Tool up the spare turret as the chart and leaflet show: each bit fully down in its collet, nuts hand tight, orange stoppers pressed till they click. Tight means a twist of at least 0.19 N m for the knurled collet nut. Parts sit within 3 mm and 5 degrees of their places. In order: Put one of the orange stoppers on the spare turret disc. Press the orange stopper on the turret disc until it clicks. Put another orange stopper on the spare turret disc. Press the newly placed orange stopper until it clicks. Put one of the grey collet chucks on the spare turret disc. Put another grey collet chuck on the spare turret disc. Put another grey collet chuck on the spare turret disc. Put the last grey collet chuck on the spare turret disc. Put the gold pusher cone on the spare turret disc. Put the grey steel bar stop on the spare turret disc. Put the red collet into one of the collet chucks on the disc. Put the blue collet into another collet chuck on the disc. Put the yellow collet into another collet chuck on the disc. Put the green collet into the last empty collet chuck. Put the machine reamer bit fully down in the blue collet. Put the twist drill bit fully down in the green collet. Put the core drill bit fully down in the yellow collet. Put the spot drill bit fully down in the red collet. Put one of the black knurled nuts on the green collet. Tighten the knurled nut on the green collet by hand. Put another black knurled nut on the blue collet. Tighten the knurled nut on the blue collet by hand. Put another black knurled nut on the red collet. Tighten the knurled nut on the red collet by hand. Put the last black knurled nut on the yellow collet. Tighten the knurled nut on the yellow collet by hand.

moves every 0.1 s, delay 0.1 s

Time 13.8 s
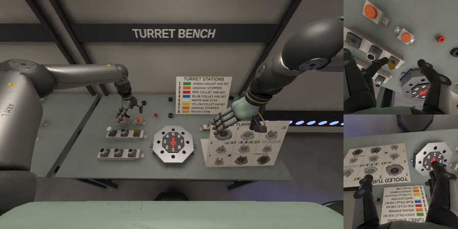C550 R564595313499600499400499499126t500425645i523574647m500574647r477574647e626508276 L436645375500600500587500550065t500547645i523397629m500465647r477397629e407542314 E500550

L498514507t500491500
L498514506t500490500
L499514505t500492499i500501501m500514497r500501501
L500514505t500499500i500500499m500501500r500500499
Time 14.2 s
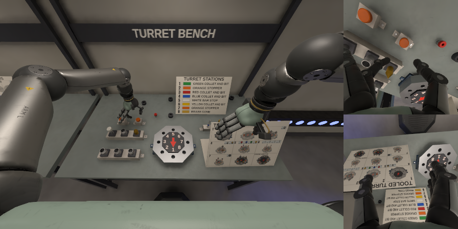C550 R567598311500600499400500499126t500425645i523574647m500574647r477574647e628511274 L436653379500600500587500550049t500536645i523397629m500469647r477397629e413548316 E500550

L500512505t500499500
L500511503t500499500m500494501
L500510502i500498498r500498498
L500509501i500498498r500498498
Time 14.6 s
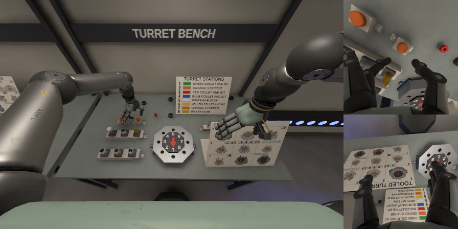C550 R567598311500600499400500499126t500425645i523574647m500574647r477574647e628511274 L436658381500600500587500550046t500534645i523401632m500470647r477401632e415551317 E500550

L500510500500500501500
L499509501
L500509501i500498498r500498498
hold
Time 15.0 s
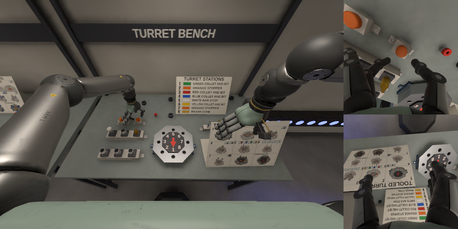C550 R567598311500600499400500499126t500425645i523574647m500574647r477574647e628511274 L436663382499600500587501550046t500533645i523402633m500469647r477402633e419555318 E500550

hold
Li500498498r500498498
hold
Li500496497r500496497
hold
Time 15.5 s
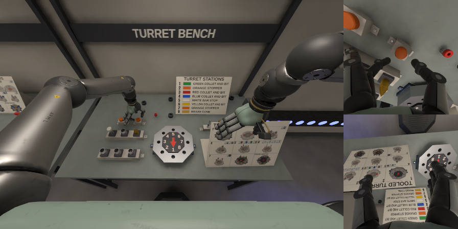C550 R567598311500600499400500499126t500425645i523574647m500574647r477574647e628511274 L436664383499600500587501550046t500533645i523405636m500469647r477405636e419555318 E500550

L498500499i500495496r500495496
R499499498 Li500496496r500496496
Li500496497r500496497
Li500496497r500496497
